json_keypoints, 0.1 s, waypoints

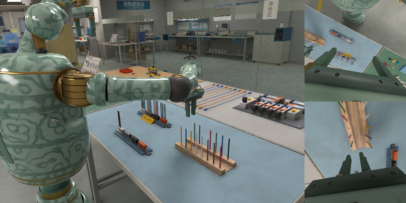R 570 -330 976, 0 0 -100, -97 23 0, 26. L 333 103 1369, 0 0 -100, 0 100 0, 110. Base. Camera -286 -863 1405, 70 63 -34, 66 -75 -6
{"right": {"points": [569.5, -329.5, 1096.1, 591.8, -335.2, 976.2, 547.4, -324.5, 976.1]}, "left": {"points": [332.3, 103.6, 1488.7, 332.6, 168.2, 1368.5, 332.8, 38.2, 1368.9]}, "base": [0.0, 0.0, 0.000]}

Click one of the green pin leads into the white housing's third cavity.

{"right": {"points": [574.7, -349.2, 1066.6, 598.1, -354.8, 946.9, 553.7, -344.1, 946.4]}, "left": {"points": [333.1, 103.9, 1488.5, 333.0, 168.8, 1368.5, 333.1, 38.8, 1368.6]}, "base": [0.4, 0.6, -0.001]}
